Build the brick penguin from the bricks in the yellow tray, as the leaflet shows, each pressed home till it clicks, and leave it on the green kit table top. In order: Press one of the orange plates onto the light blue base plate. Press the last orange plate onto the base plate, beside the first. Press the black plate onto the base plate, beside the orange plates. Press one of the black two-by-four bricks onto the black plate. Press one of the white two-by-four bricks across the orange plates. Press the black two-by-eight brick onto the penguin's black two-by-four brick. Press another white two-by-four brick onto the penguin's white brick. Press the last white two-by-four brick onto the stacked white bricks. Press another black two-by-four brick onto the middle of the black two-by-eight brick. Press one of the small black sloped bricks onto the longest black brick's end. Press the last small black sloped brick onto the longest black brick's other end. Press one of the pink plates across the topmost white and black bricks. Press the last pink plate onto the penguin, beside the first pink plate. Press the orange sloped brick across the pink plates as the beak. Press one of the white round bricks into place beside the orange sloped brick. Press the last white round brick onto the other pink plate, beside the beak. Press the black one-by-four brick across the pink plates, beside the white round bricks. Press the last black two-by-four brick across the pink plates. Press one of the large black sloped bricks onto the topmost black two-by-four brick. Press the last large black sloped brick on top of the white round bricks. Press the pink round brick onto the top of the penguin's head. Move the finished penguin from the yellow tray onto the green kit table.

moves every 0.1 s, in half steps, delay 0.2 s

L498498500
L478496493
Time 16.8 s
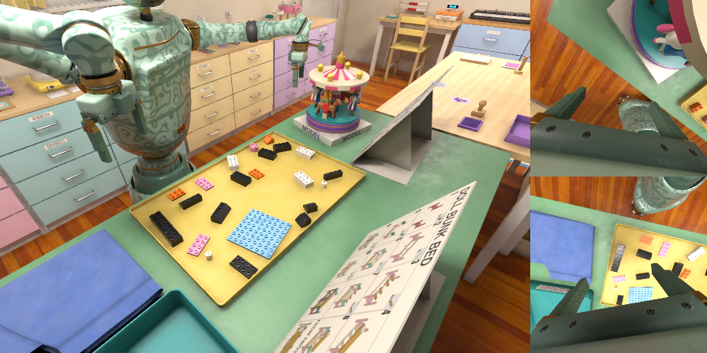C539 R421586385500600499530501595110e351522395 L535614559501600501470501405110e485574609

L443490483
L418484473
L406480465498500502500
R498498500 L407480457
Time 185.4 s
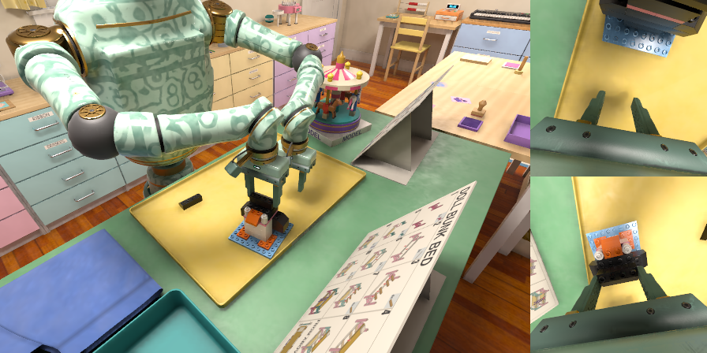C539 R498623378500600500414500551062e429562357 L518636407500600500414500550047e532568477

R498530500
R498530500500500502500
hold
hold
R498512500
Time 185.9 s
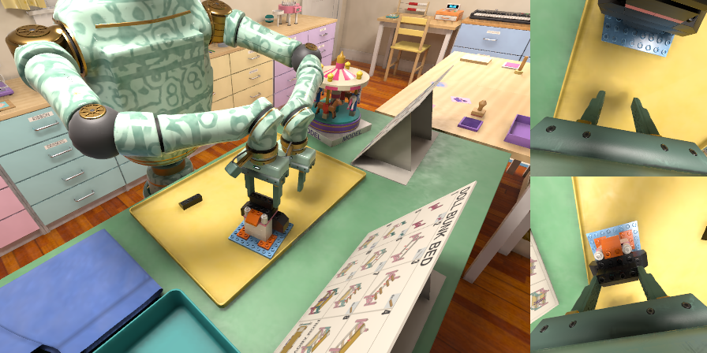C539 R498623378500600500414501551062e429562358 L518636407500600500414500550047e532568477

R498496500
R498494500 L502498500
R500494502
hold
R500502502
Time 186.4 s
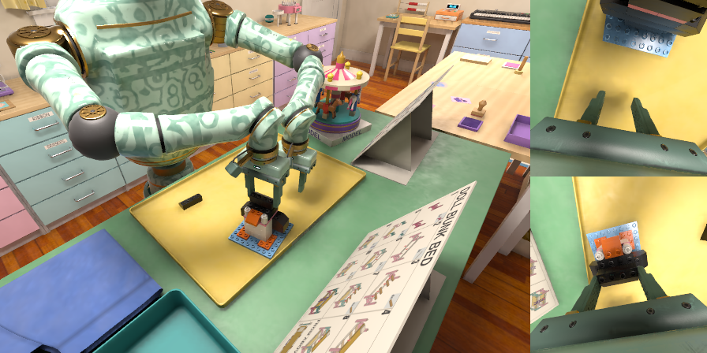C539 R498623378500600500414500551062e429562357 L519636407500600500414500550047e532568477

R500510500
R500516500
R498516500
R498520500
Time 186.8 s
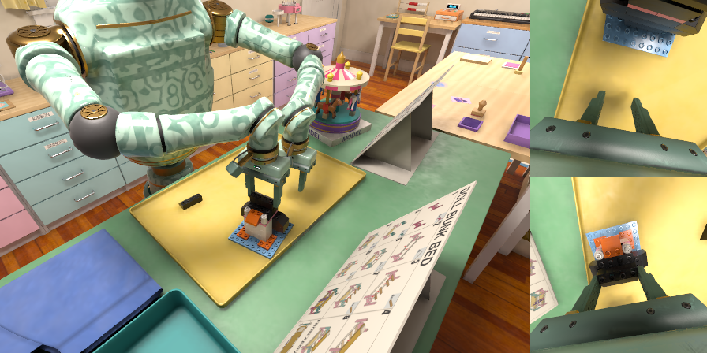C539 R498623378500600500414500551062e429562358 L519636407500600500414500550047e532568477

hold
hold
hold
R498506500
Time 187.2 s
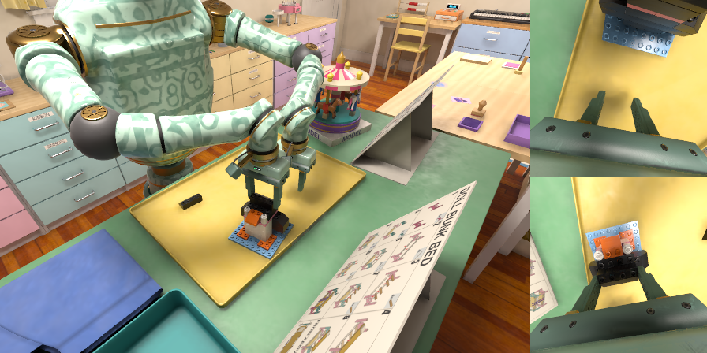C539 R498624378500600500414500551062e429563358 L518636407500600500414500550047e532568477

R498500500500500500511
hold
hold
R500498500
R500496502
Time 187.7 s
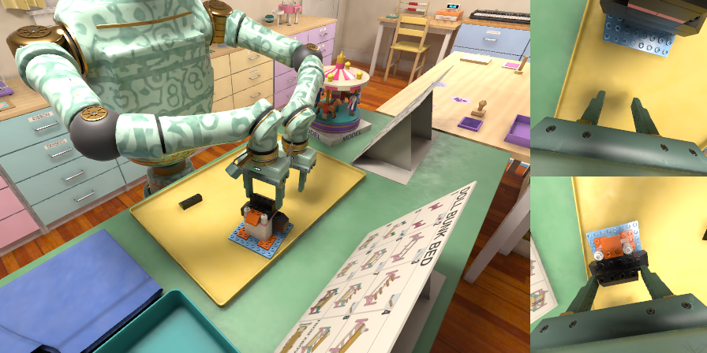C539 R498624378500600500414500551074e429563358 L519636407500600500414500550047e532568477

R500490502
R500482500
R500470500
R498462500
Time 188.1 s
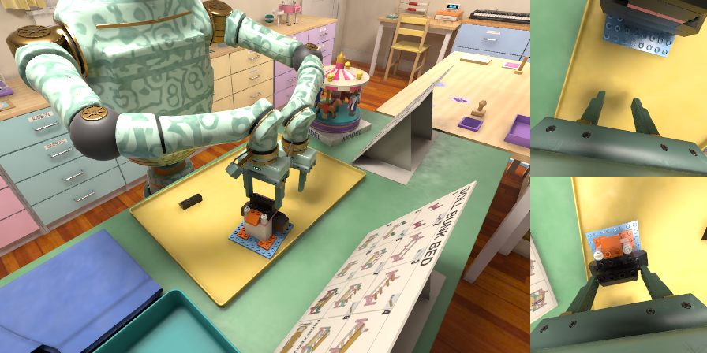C539 R498623379500600500414500551073e429562358 L519636407500600500414500550047e532568477

R498468500
R498478500
R500488500
hold
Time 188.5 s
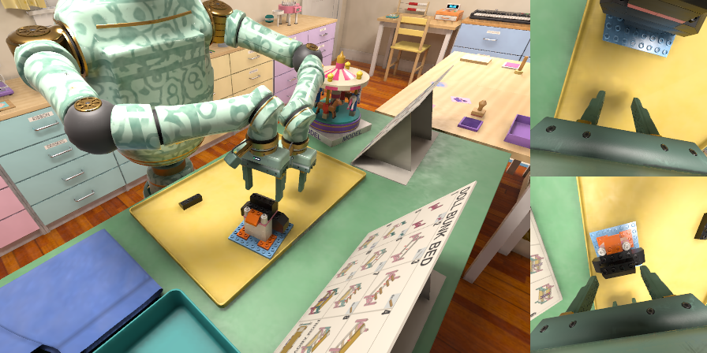C539 R498617378500600500414500551073e429558357 L519636407500600500414500550047e532568477

hold
R498500502
B499500500
B490500500
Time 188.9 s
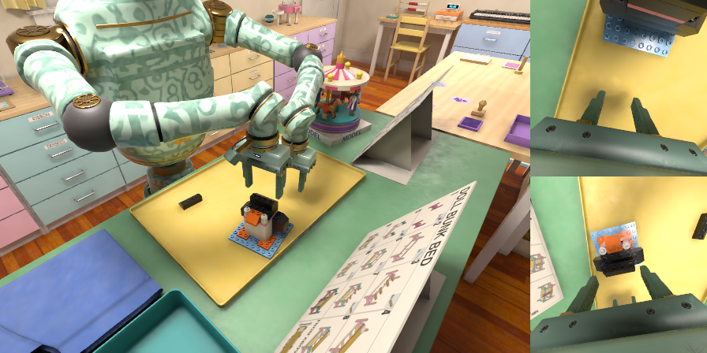C539 R498615378500600500414500551073e429557356 L519636407500600500414500550047e532568477

B476501500
B463502500
B458502499
B462501499
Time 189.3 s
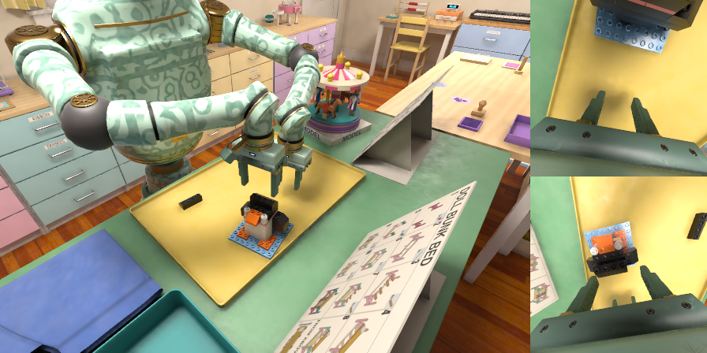C539 R493616383500600500414500551073e426557360 L514636412500600500414500550047e528568481

B476501500
hold
hold
hold
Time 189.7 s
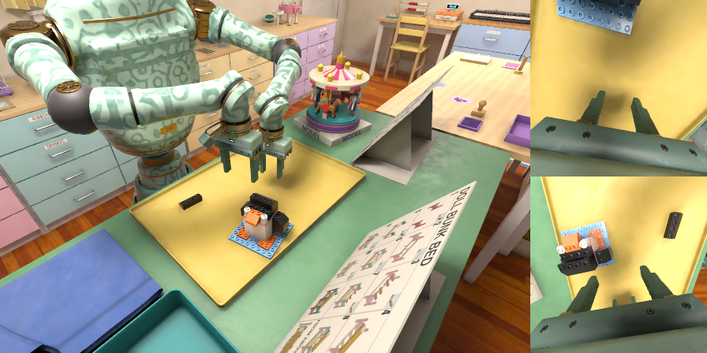C539 R483615393501600499414501551073e415557371 L504635422500600500414501550047e518568491

hold
hold
hold
hold
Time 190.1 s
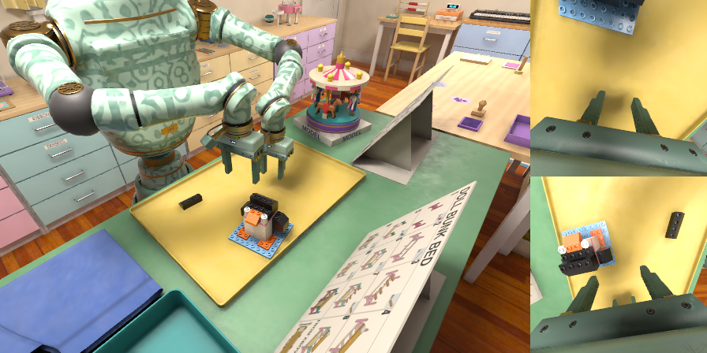C539 R484615393500600500414500551073e416557371 L505636421500600500414500550047e518568491

R496502502500506500500
R488504505500512500500
R480512505500524500500
R472518508500536500500
